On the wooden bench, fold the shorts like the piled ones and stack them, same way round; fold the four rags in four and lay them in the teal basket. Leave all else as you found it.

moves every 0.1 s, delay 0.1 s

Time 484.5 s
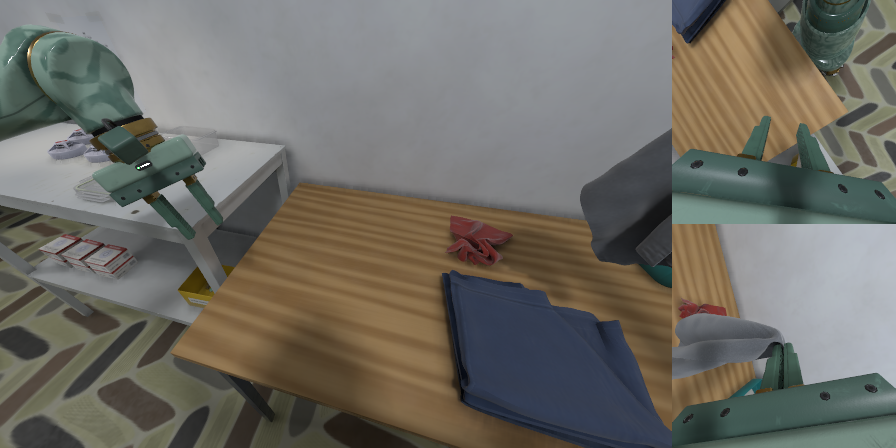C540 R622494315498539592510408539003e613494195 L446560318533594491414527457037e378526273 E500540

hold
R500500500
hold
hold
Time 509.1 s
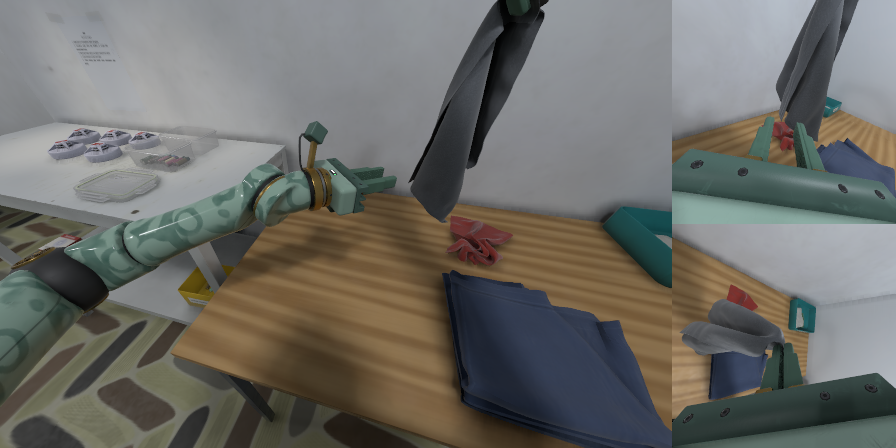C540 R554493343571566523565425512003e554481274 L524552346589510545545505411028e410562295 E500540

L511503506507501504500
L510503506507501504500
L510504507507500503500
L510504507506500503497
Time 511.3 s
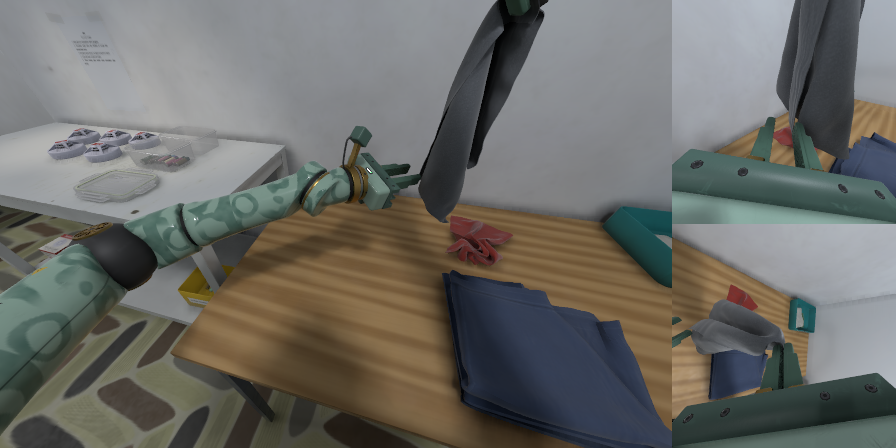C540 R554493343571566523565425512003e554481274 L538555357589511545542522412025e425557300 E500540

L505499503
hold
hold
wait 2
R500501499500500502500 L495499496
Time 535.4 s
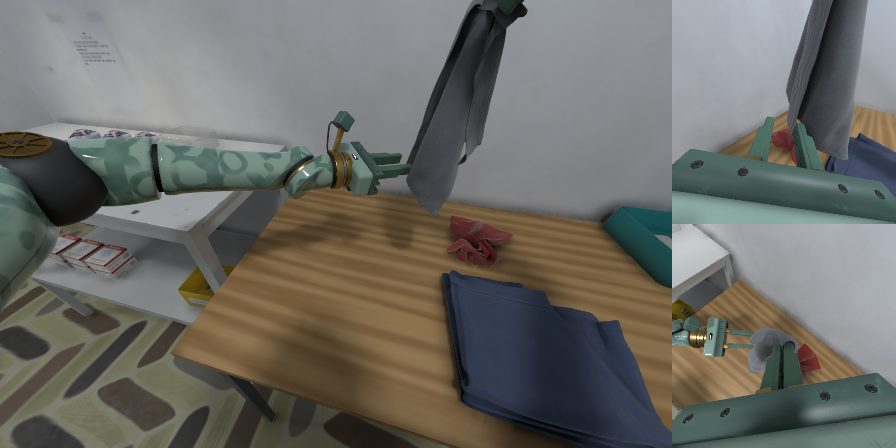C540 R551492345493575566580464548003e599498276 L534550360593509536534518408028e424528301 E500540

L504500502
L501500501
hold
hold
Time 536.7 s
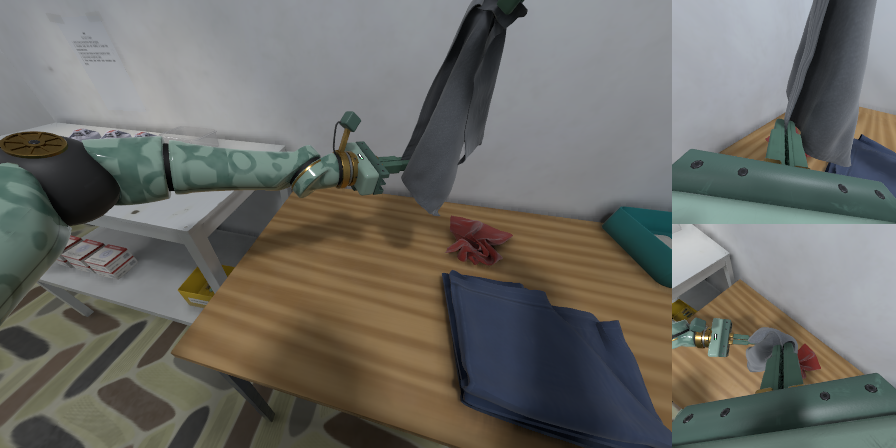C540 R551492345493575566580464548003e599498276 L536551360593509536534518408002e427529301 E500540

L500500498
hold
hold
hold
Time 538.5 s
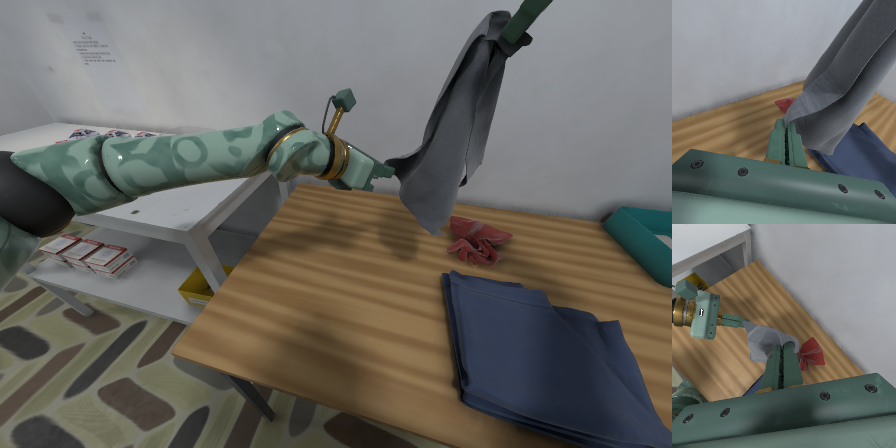C540 R551500337487582556569467564003e604501275 L523551351577542547551503414002e414532299 E500540

R499517485494491498500 L477499482497506511500
R498517485494491498500 L477499481496507512500
R498517485494491498500 L478498482496507512500
R498517486493491497500 L478498482497507512500
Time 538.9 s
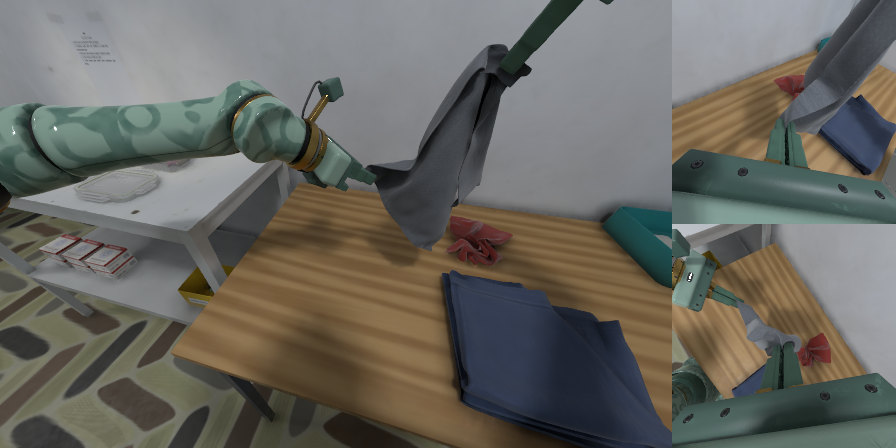C540 R550507331482586547559471575003e607504274 L513551343573558538542506410002e408524295 E500540

R497517486493491497500 L479498482497507512500
R496517485494491498500 L479497482496507512500
R496518486494491498500 L480497482496507511500
R497518486494491498500 L480497482497507511500
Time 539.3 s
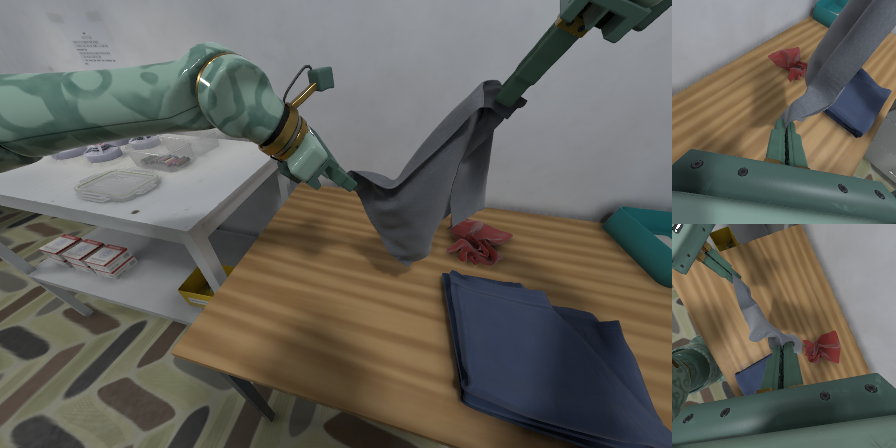C540 R549515325480591537547476585003e610507274 L504550335565571528532508406002e403518291 E500540

R496518486494490498500 L480497482497507512500
R495518486494491498500 L481496482497507512500
R495519486494491498500 L481496482497507512500
R494519486494491498500 L481496482496507512500
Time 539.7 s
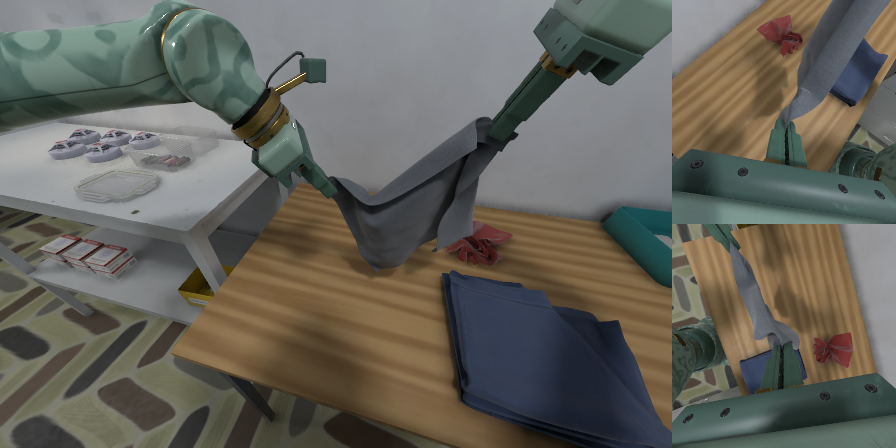C540 R547523320479594525534483592003e611510274 L495549327554582518521508402002e401513287 E500540

R494519486494491497500 L482495482496507512500
R494519487494491497500 L483495482497506511500
R493520487493491498500 L483495481497506512500
R492520487494491498500 L483495481497507512500
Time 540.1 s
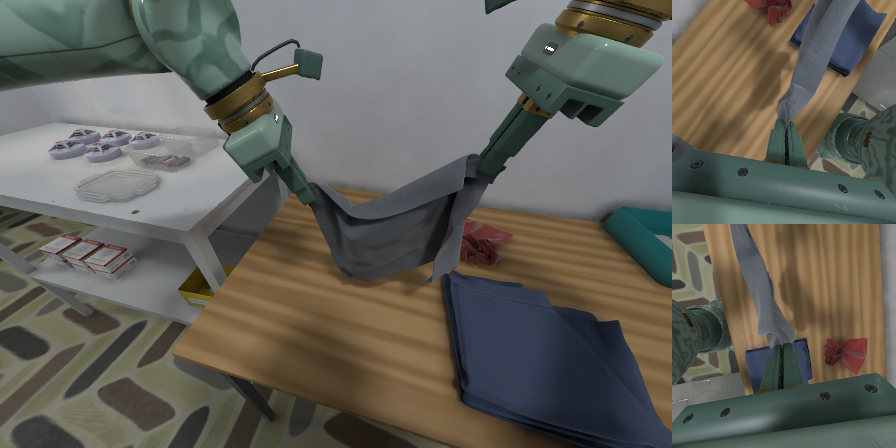C540 R545532314480597514520490597003e611513275 L487547319540591509510505401002e400507284 E500540

R492520487494491498500 L484494481497507512500
R492520487494491498500 L485494482496507511500
R493516489495493498500 L489495485497505509500
R494511492497495499500 L492496489498504507500
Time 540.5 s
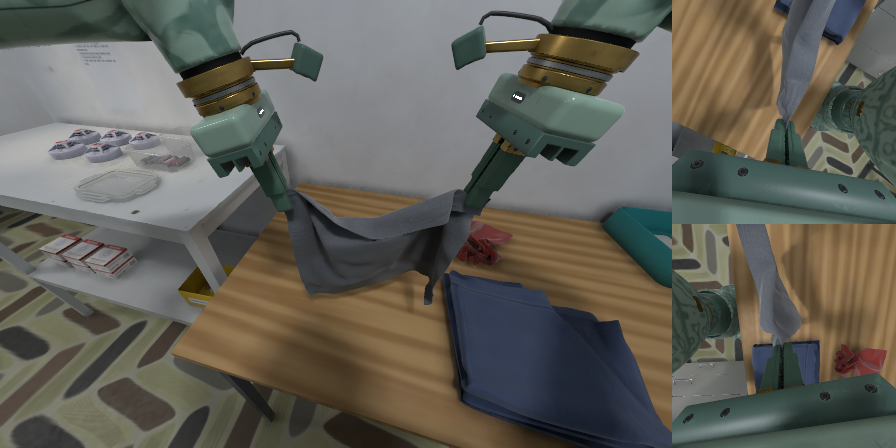C540 R541541309482598503507498600003e611517278 L481544312526597501499501400002e402501281 E500540

R497505495 L496498494
R499501498499499500500
hold
hold
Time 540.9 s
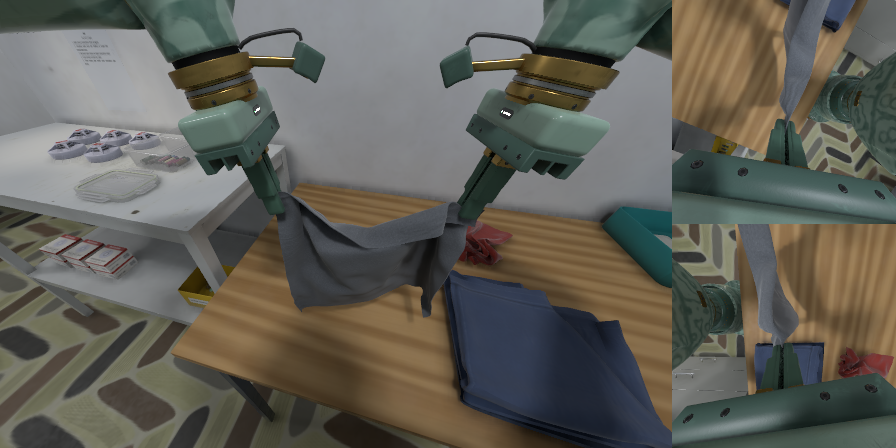C540 R540543308483598500504501600003e610518279 L479544310521598499497500400002e402499280 E500540

hold
E501509
E501523
E500532
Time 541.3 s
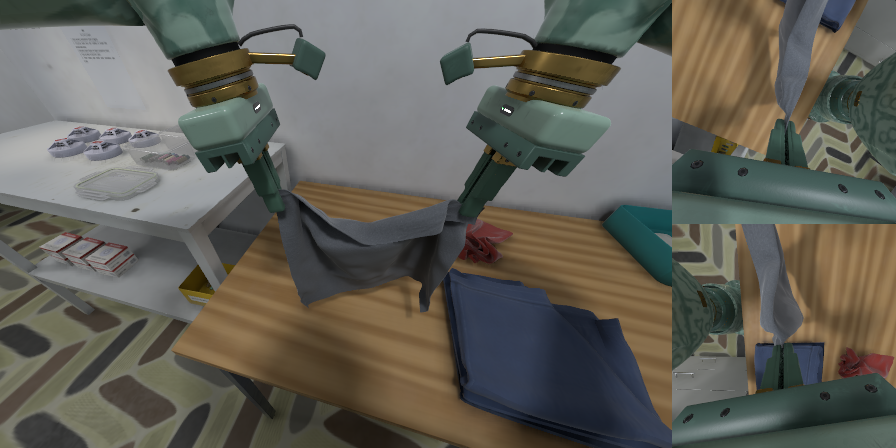C542 R540543308483599500504501600003e610517279 L479543310521598499497500400002e403498281 E500542

E500526
hold
hold
hold
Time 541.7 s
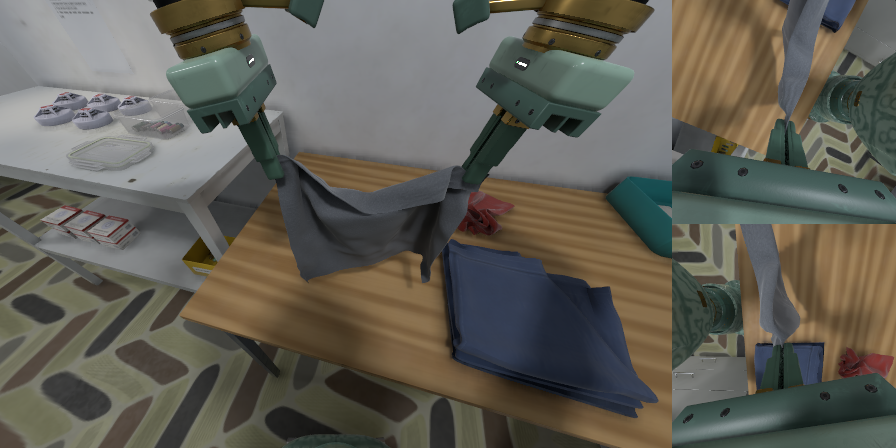C547 R540541309483599500504501600003e610515280 L479541311521598499497500400002e403496282 E500547

hold
hold
hold
hold
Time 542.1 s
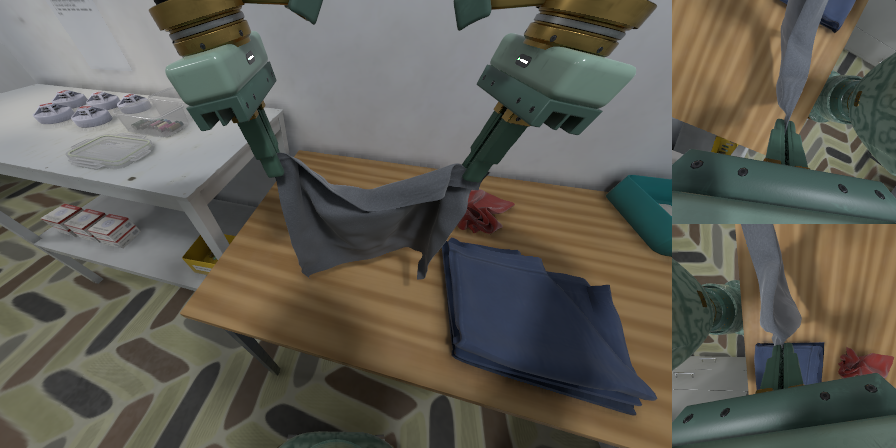C547 R540541309483599500504501600003e610515280 L479541311521598499497500400002e403496282 E500547

hold
hold
hold
R501498499 L498497499500500501500
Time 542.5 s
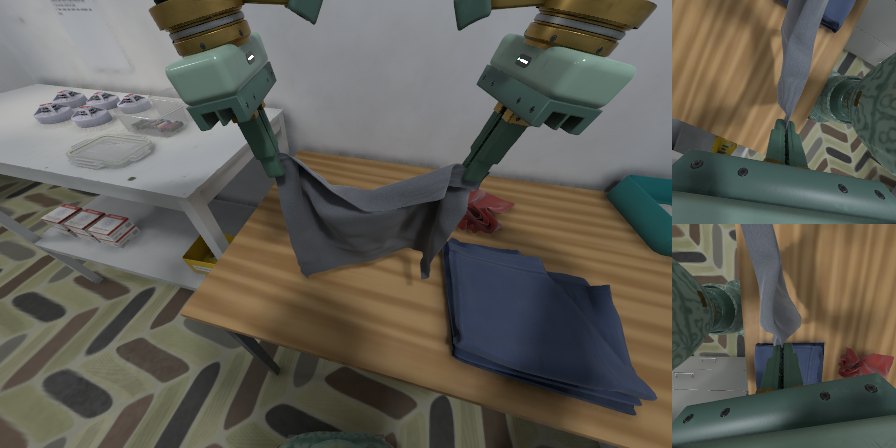C547 R540541309483599500504501600003e610515280 L479541311521598499497500400002e403496282 E500547

R502495500501500499500 L495495499
R502492500 L493493500500500501500
R502491499500500498500 L491491500500500501500e498493493
R503490499 L491490500500501502500
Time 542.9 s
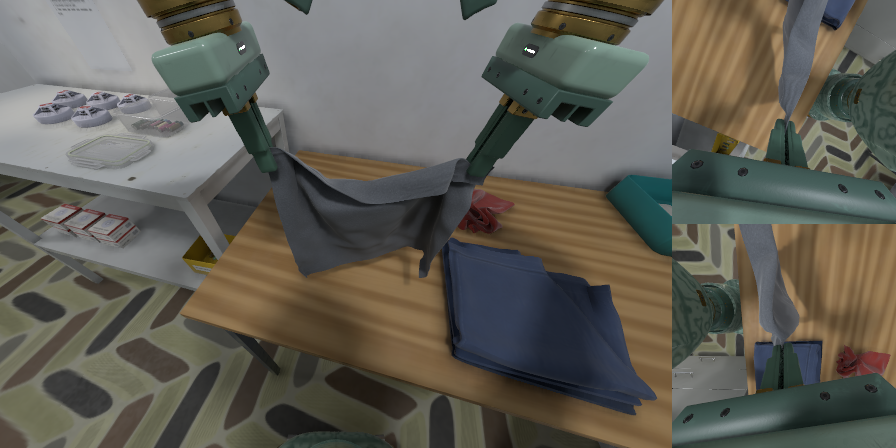C547 R541538309484599501504500600003e610514280 L477539311520598499497500400002e402496281 E500547

R503490499500500498500 L492490499
R503492499 L493492499500500501500
R501494500 L494494500500500501500
R501497500 L497497500500500501500
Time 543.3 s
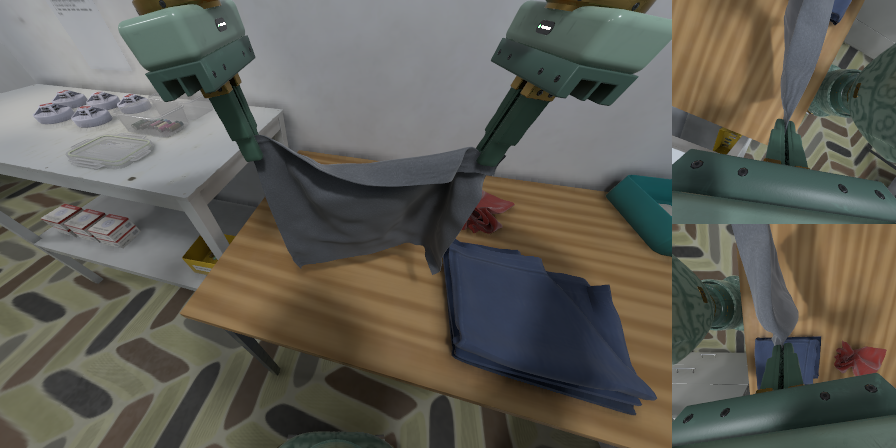C547 R542535309486599500504500600003e609511279 L474535311518598499496500400002e401493278 E500547

hold
hold
hold
hold
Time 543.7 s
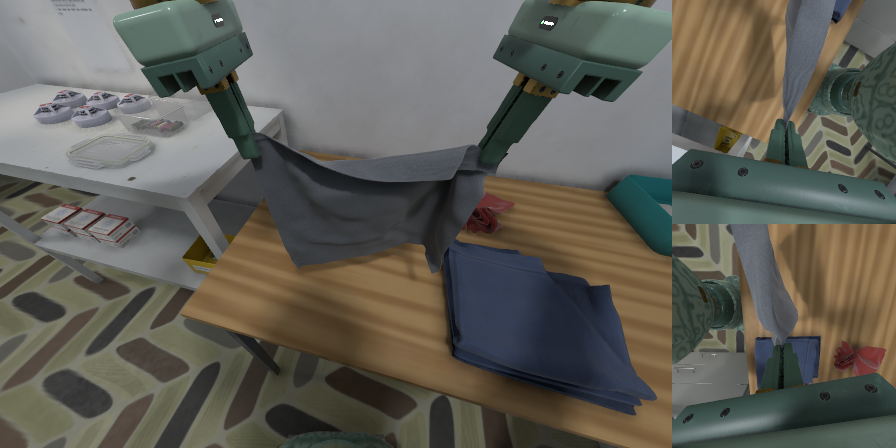C547 R542535309486599500504500600003e609510279 L473535311517598499497500400002e401493278 E500547

hold
hold
hold
hold
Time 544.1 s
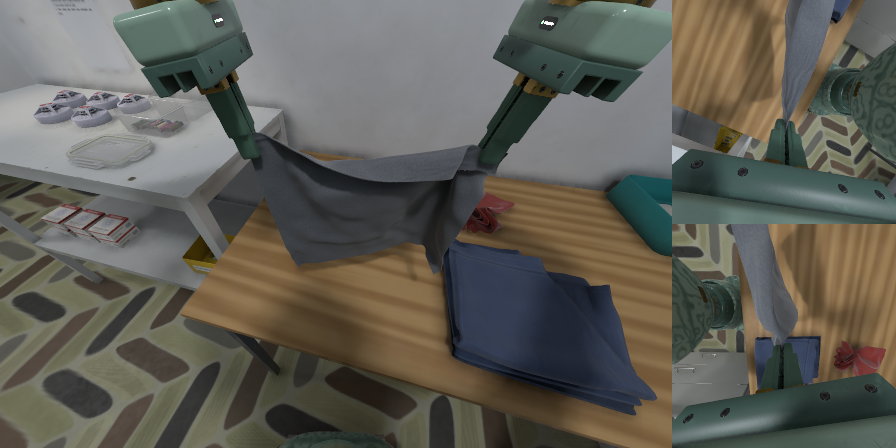C547 R542535309486599500504500600003e609510279 L473535311517598499497500400002e401493278 E500547

hold
hold
hold
hold
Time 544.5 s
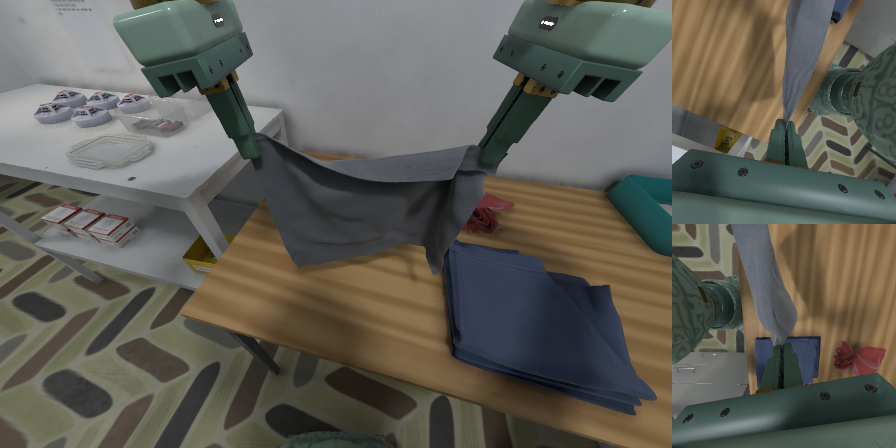C547 R542535309486599500504500600003e609510279 L473535311517598499497500400002e401493278 E500547

hold
hold
hold
hold
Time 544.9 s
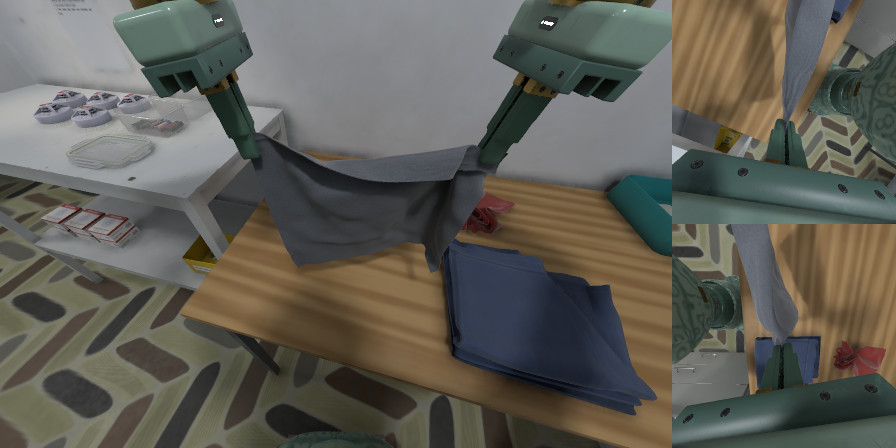C547 R542535309486599500504500600003e609510279 L473535311517598499497500400002e401493278 E500547

hold
hold
hold
hold
hold
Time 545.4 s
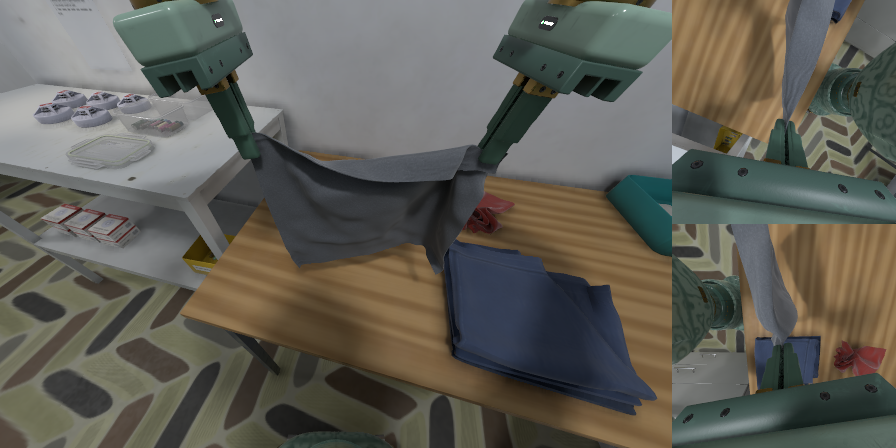C547 R542535309486599500504500600003e609510279 L473535311517598499497500400002e401493278 E500547

hold
hold
hold
hold
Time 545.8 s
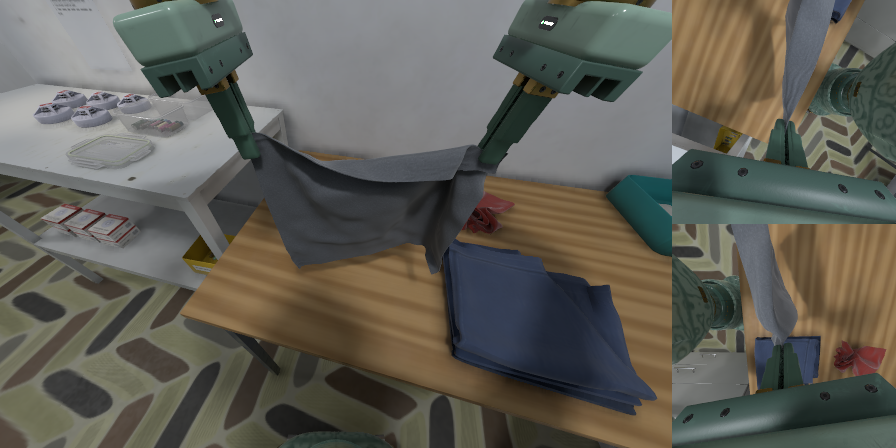C547 R542535309486599500504500600003e609510279 L473535311517598499497500400002e401493278 E500547

hold
L496499499
R501499499 L492499500
R502499499 L490500500
L491500500
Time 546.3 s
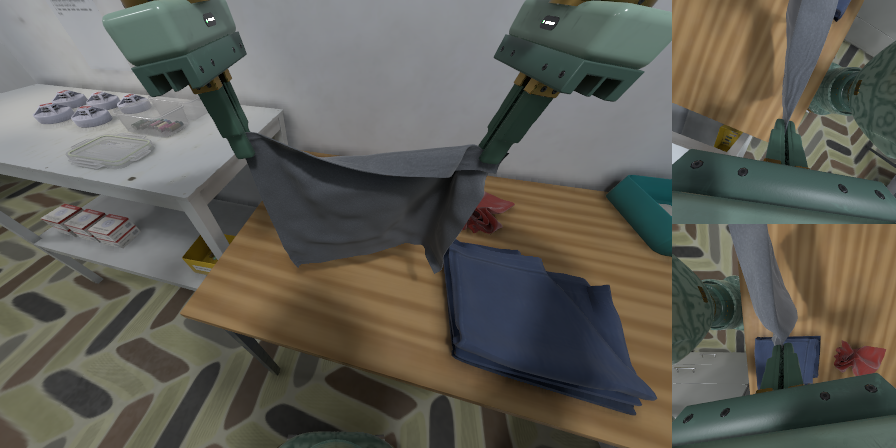C547 R543534309486599500504500600003e609510279 L471535311518598499496500400002e400493277 E500547

L494499500
hold
hold
hold
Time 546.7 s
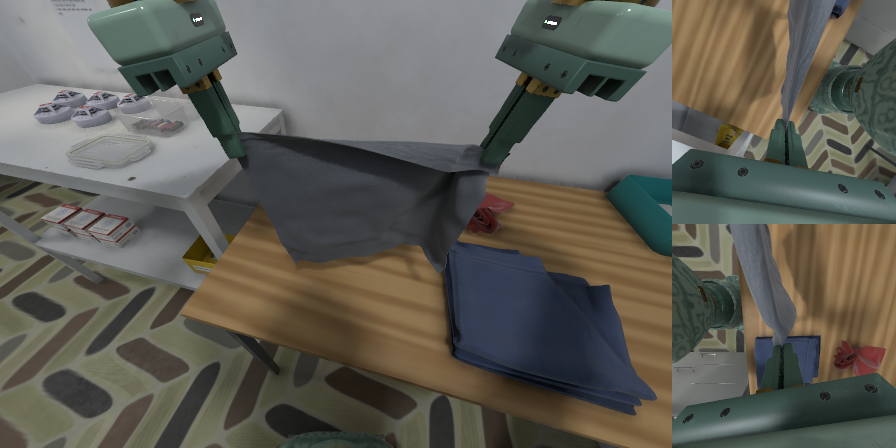C547 R543534309486599500504500600003e609510279 L469535312517598499497500400002e398493276 E500547

hold
hold
R501500499500500497500
R501500499500500495500
R500499500500499492500 L499500499500500501500
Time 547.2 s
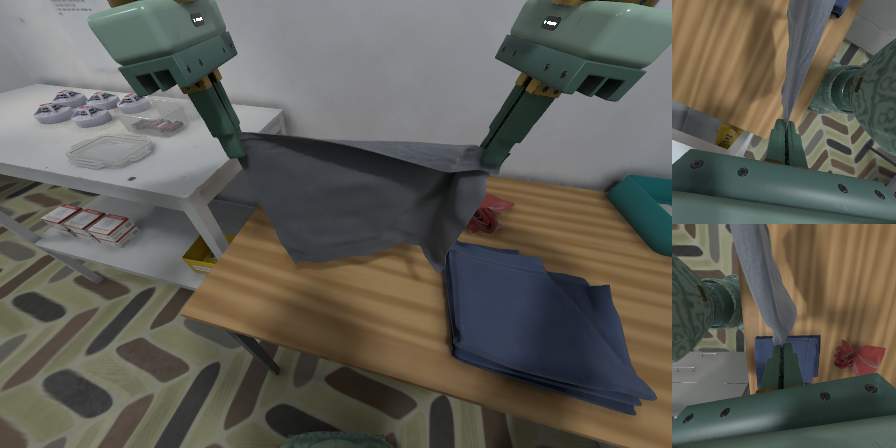C547 R543535309488599500504500600003e609510279 L469535312517598499497500400002e398493276 E500547

R501499500499499490500
R501498500500500489500 L499499499500500501500
R502498499500500489500
R502499499500500489500 L500499499500500501500
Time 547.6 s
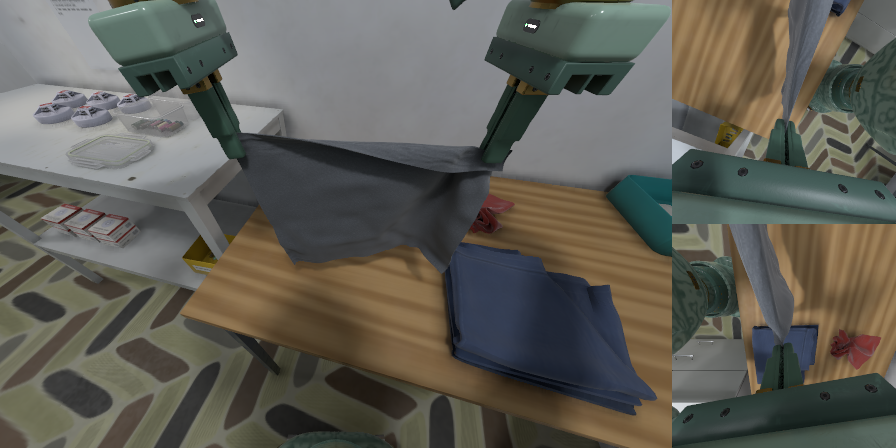C547 R543534309501600500504500600003e604504279 L469535311516599499497500400002e399493276 E500547

R501499499499500489500
R501499500499500488500 L500500500500500501500
R501499500500500489500 L499500500
R501499499500500491500
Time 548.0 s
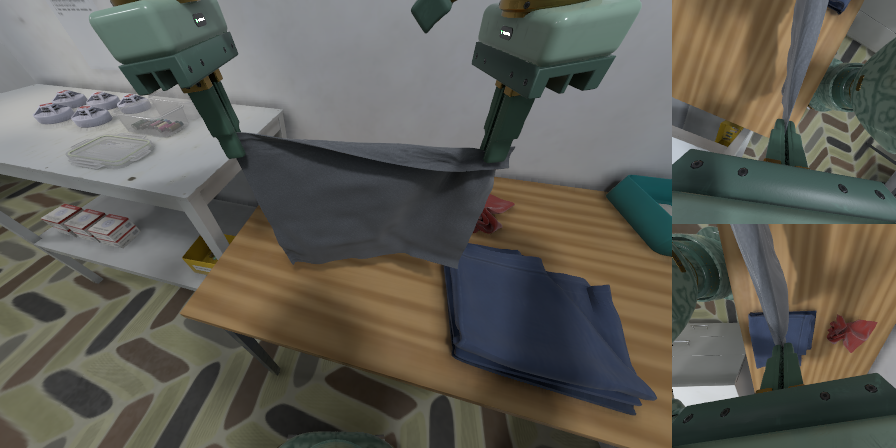C547 R544534309518598498504501600003e598497280 L469535311515599499497500400002e399493276 E500547

R501499499500500494500 L500499499501501501500
R501499499
L500500499500500500500
hold
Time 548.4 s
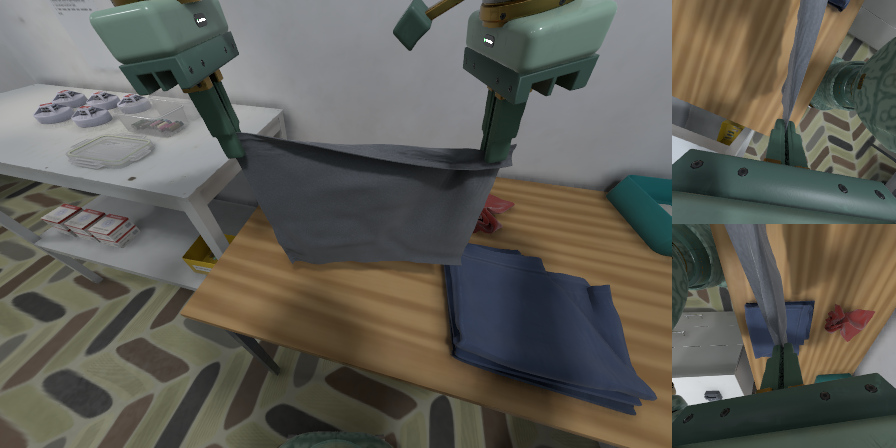C547 R544534309528596499504500600003e594494279 L469535311514599500496500400002e399492276 E500547

hold
hold
hold
hold
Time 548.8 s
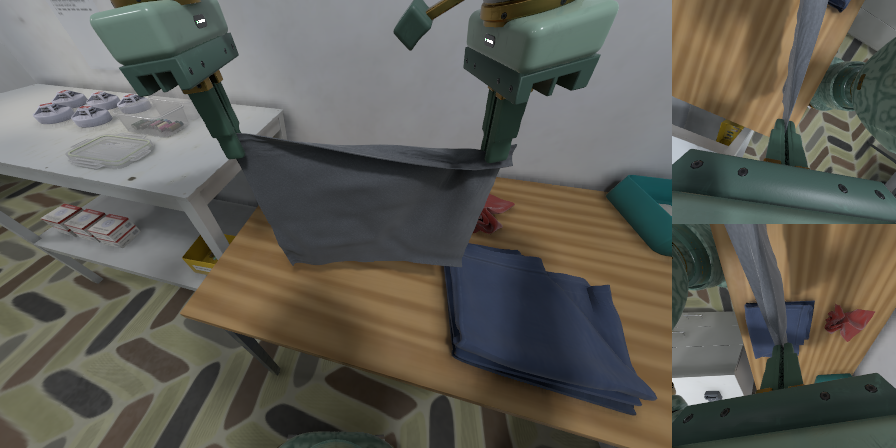C547 R544534309527596499504500600003e594494279 L469535311514599500497500400002e399492276 E500547

hold
R498505500500500501500 L498503500500500501500
R496510500500500502500 L496507500500500503500
R494516501500500504500 L494513501500500504500
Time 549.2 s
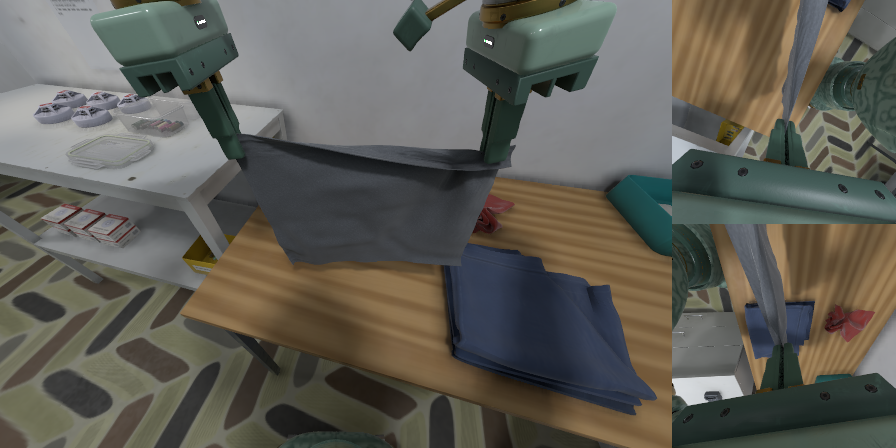C547 R544535309527596499504500600003e594494280 L468536312514599500497500400002e399493276 E500547

R493521501500499506500e509525512 L494517501500500505500
R493523501500499507500 L494520501500500505500
R494524501500500507500 L495520501500501506500
R495523500500500507500 L496520500500501506500
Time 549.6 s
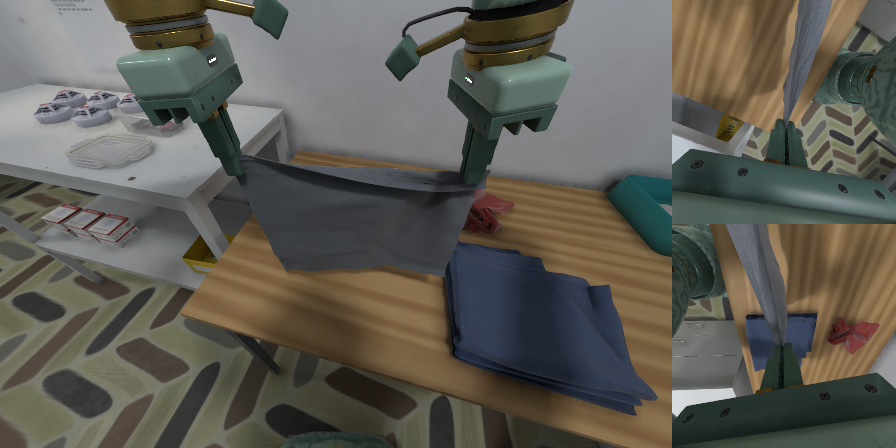C547 R541543310519598499503500600003e597503284 L466543312507600500497500400002e399494277 E500547

R496523499500500507500 L497521500501500505500
R498523501 L498522502
R499524503 L499523504500500501500
R500522506 L500522506
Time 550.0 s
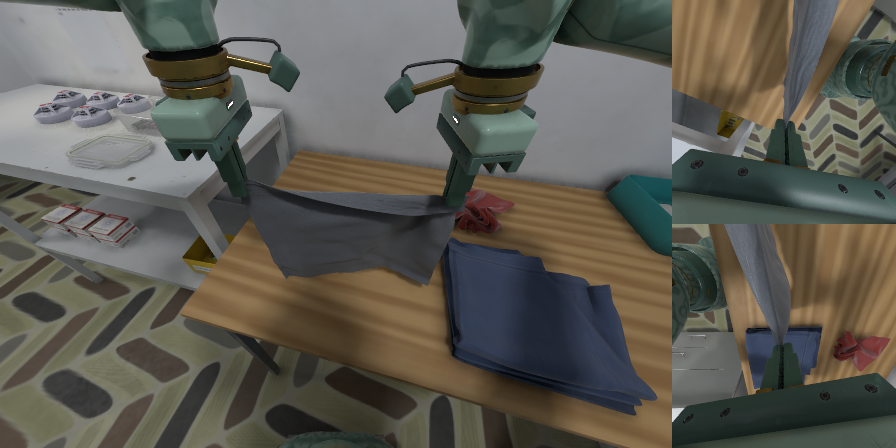C547 R539554310511599499504501600003e600513287 L464552313500600500497500400002e400496280 E500547

R501520508 L501520508499500500500
R501519512499500500500 L501519512
R501517515498500500500 L500517515498500500500
R501516518498500500500 L500516518498500500500
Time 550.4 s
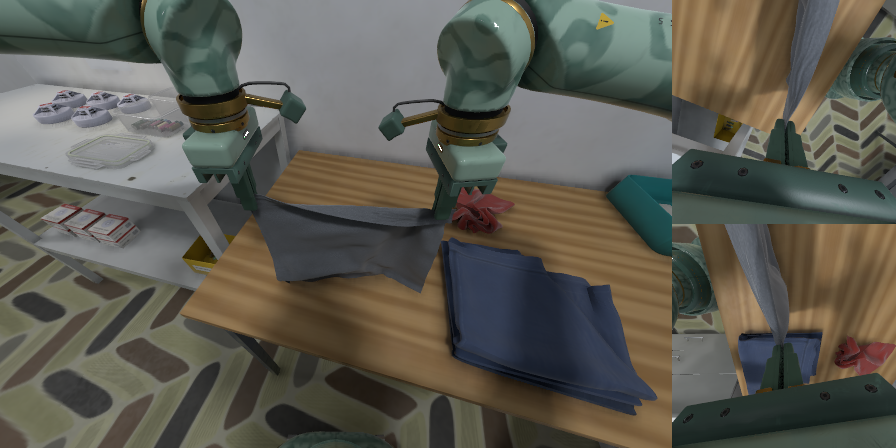C547 R539563314511599498504502600003e600519289 L465561317500600499497499400002e401501284 E500547

R501515519498500500500 L501515520498500500500
R501515519498500500500 L501515520
R501515519 L500515519498501500500
R501515518499500500500 L500515518
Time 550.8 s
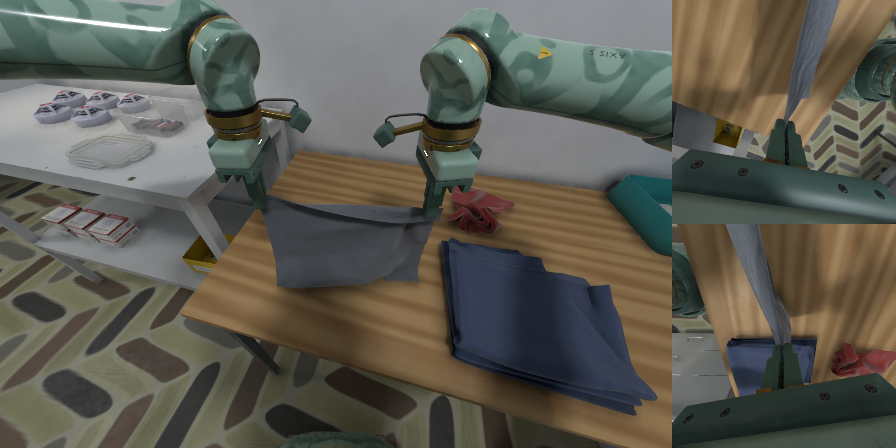C547 R540570323511599494504506600003e598522292 L465569325500600495497495400002e405505289 E500547

R501516517 L501516517499500500500
R501516517499500500500 L500516517499500500500
R501515518498500500500 L500516517498500500500
R501515517 L501515517
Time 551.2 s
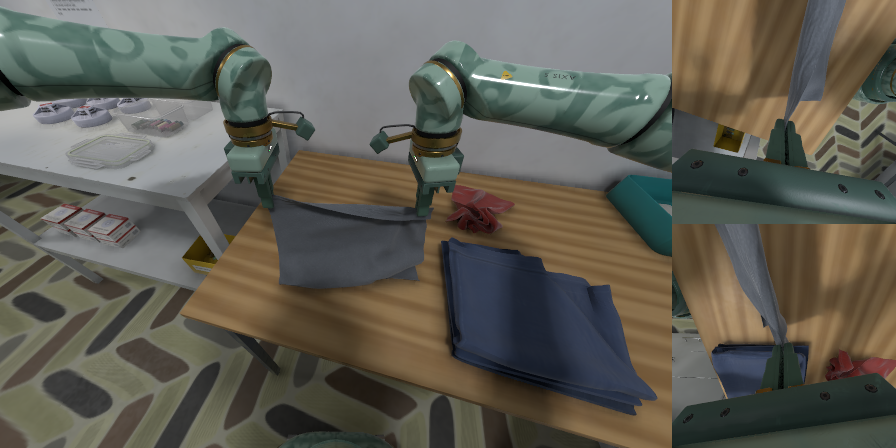C547 R540577331511599492504508600003e594526294 L465576334500600493496493400002e409510293 E500547

R501516517499500500500 L501515517499500500500
R501515517499500500500 L500515517499500500500
R501515518499500500500 L500516517498500500500
R501515518499500500500 L500516518
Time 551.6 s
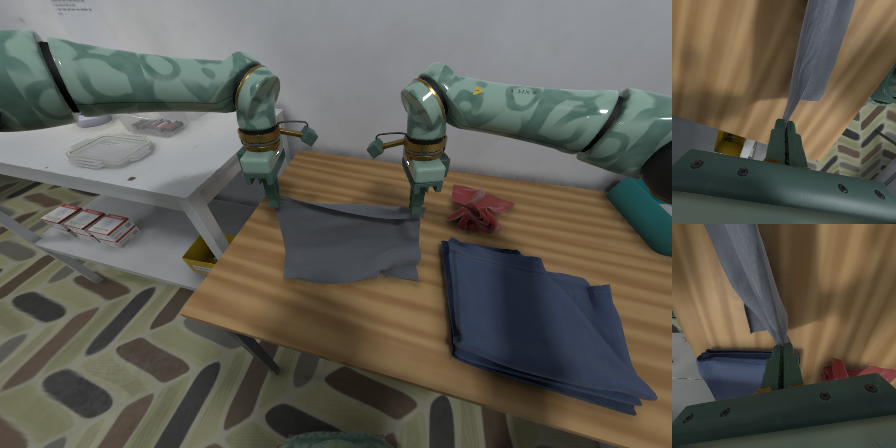C547 R540584339511599489504511599003e590529297 L465583341500599490496490401002e415515297 E500547

R502516518499500500500 L501515518499500501500
R501515518499500500500 L501514517499500501500
R501515517499500500500 L501515517499500500500
R501514517 L500515518
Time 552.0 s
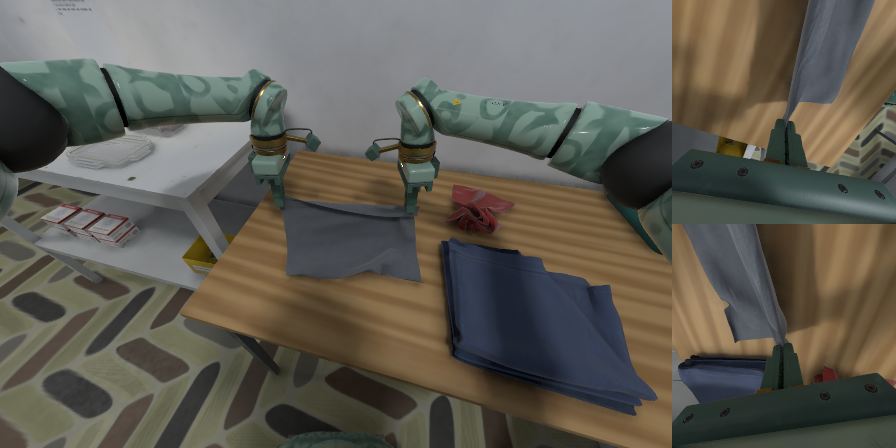C547 R541592347510599486505513599003e583533300 L466590349499599487497487401002e422521301 E500547

R501515517502500500500 L500515517502500500500
R501512514503499500500 L500512513503500500500
R500507509 L500508509
R500503504501500500500 L500503505
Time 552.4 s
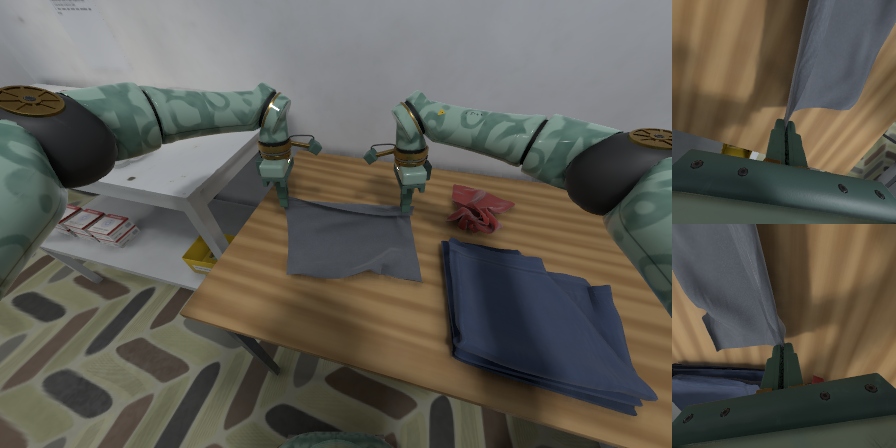C547 R541598354510599488504512599003e577537302 L466597357500599489497489401002e429528303 E500547

L500501501501500500500
R500499500501500500500
R500499499
hold
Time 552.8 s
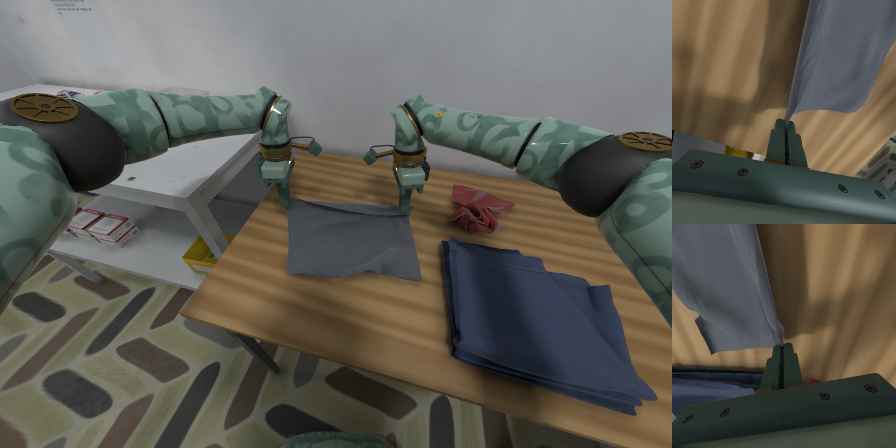C547 R541599355510599489504511599003e577537302 L466597358500599490497490401002e429528303 E500547

hold
hold
R500495501 L500495500
R500491502501500500500 L500491502502500500500
R500487504503500501500 L500487504503500500500
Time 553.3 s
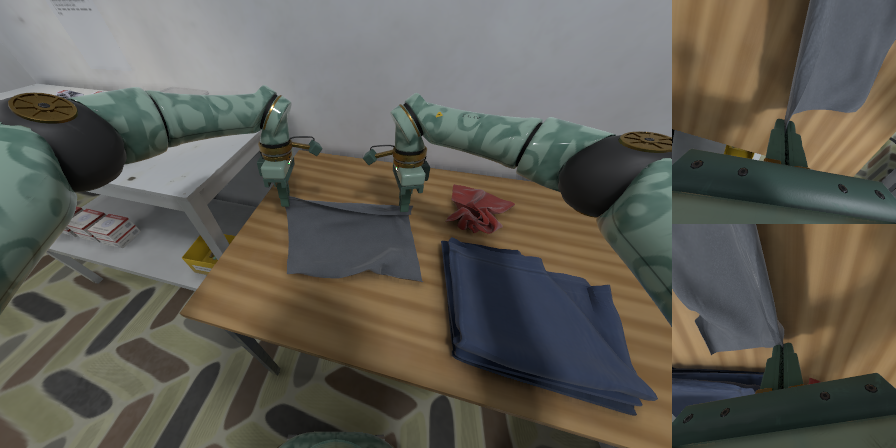C547 R541599355510599489504511599003e577537302 L466597358500599490497490401002e429528303 E500547

R500484505504500501500 L500484505503500500500
R501482505503500501500 L500482505503500500500
R500482505503500501500e502495499 L500482505503500500500
R500482506504500501500 L500482506504500500500
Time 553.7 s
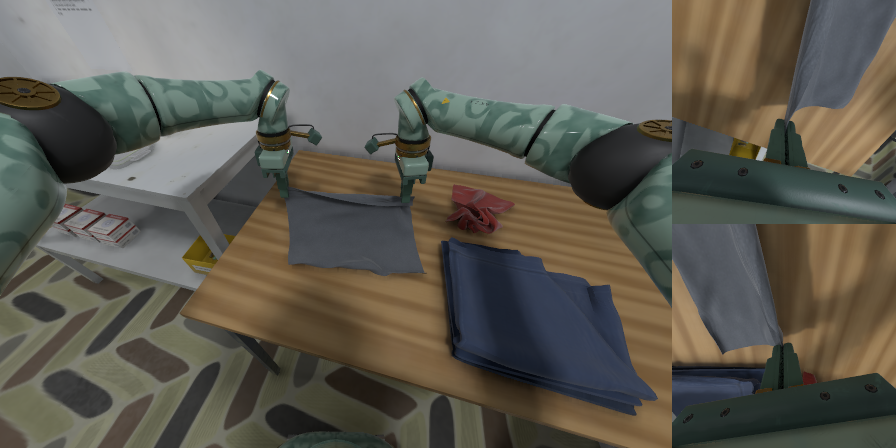C547 R541592358509599493504506600003e578534302 L466591360500600494497494400002e429525303 E500547

R500483506504500501500 L500482506504501501500
R500482507504499501500 L500482506504501500500
R500481507504499500500 L500481507504500500500
R500481506504500500500 L500481507504500500500
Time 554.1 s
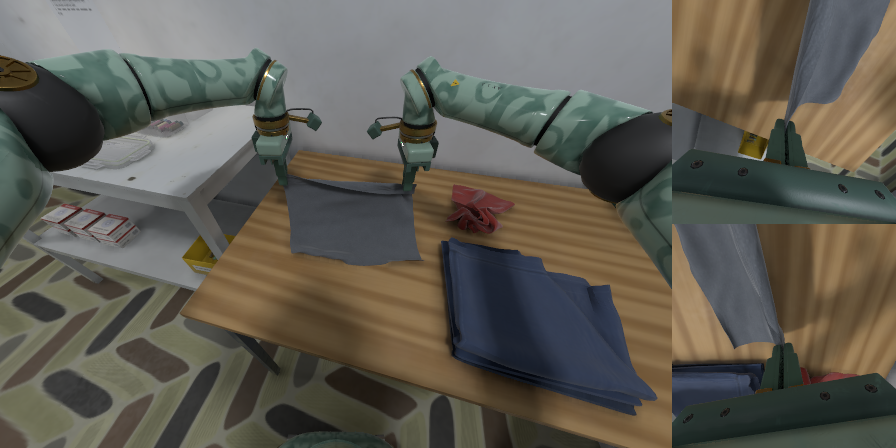C547 R541585361507600499504500600003e579531301 L466583363500600500496500400002e429521302 E500547

R501480507505500500500 L500480507505500500500
R501481507505500500500 L501482507505500500500
R500483508505500500500 L500484508505500500500
R500488511505500499500 L500488510505500500500
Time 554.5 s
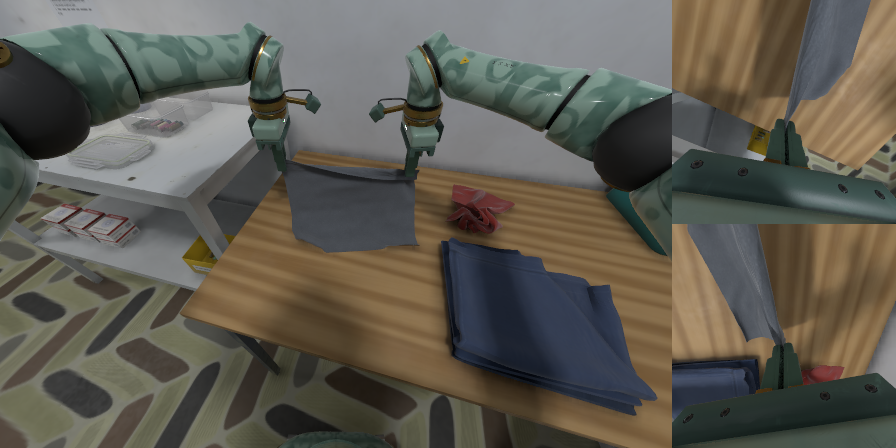C547 R541577364507600506504494600003e579527301 L466575367500600507496507400002e429517301 E500547

R501493512504499499500 L500492511504500500500
R501496512504499500500 L500496512503500500500
R501498509503500500500 L500498510503500500500
R500499505 L501499505
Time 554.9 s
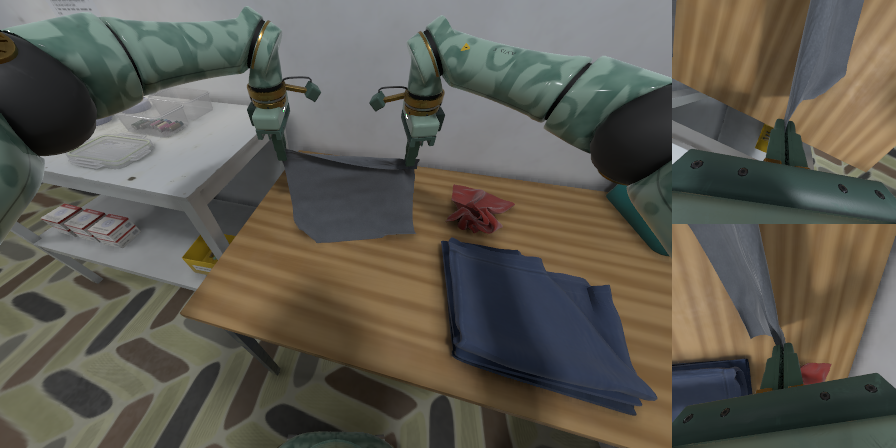C547 R542573369508599512503487599003e576525301 L466572372501599512497512401002e433517301 E500547

L500499501
hold
hold
hold
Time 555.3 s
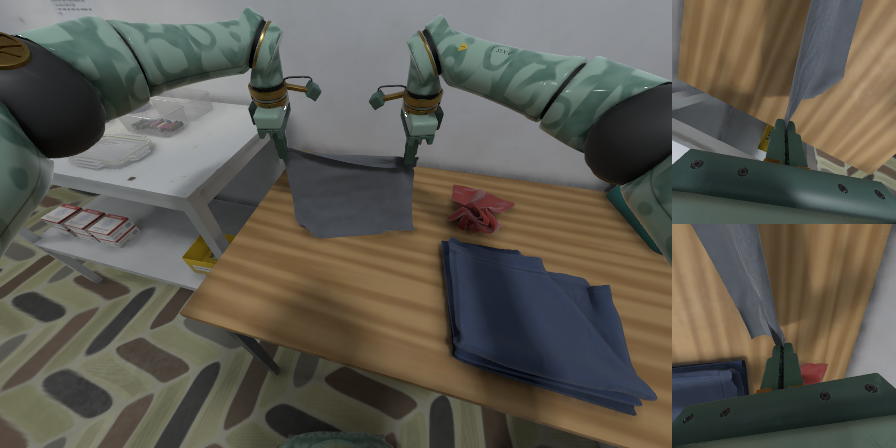C547 R542573370508599513503487599003e575525301 L467572373500599514497514401002e433517301 E500547

hold
hold
hold
R500494499 L500494499
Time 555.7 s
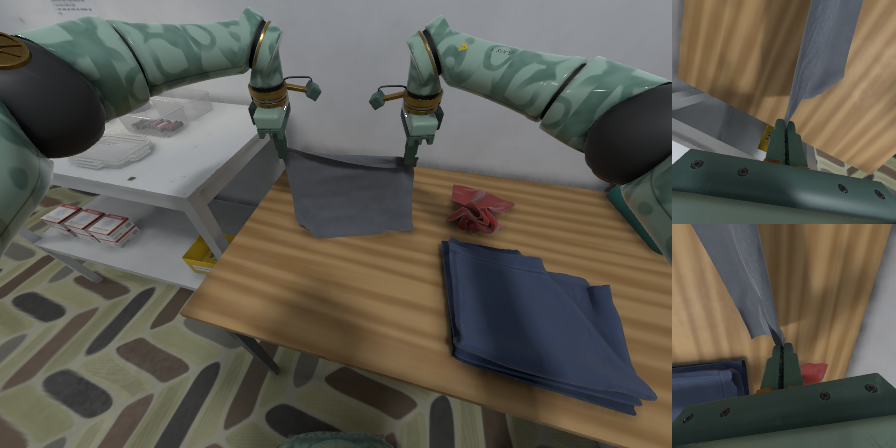C547 R542573370508599513503487599003e575525301 L467572373500599514497514401002e433517301 E500547

R500489498 L500489498
R500483497499500500500 L500483497499500500500
R500480495 L499480495
R500479494499500500500 L499479494499500500500
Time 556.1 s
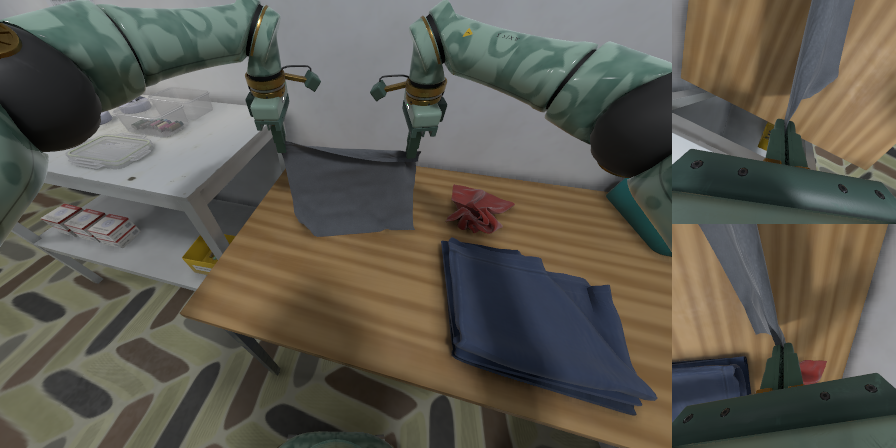C547 R541567369508599512503488599003e575521301 L466565372501599513497513401002e434514300 E500547

R500478493499500500500 L500479493499500500500
R500479493498500500500 L500479492498500501500
R500480492 L500480492
R500480490498501500500 L500480490498500500500
